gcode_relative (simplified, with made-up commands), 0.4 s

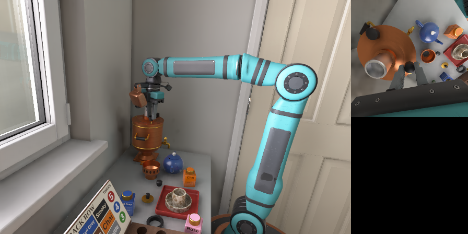R 557 99 259, 0 0 -100, -99 14 0, 25. Camera -66 806 558, 54 -79 -30, -81 -58 8

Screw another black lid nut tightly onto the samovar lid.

G91 G1 X-0.1 Y-0.6 Z-7.0 A0.0 B0.0 C0.0 S0.0
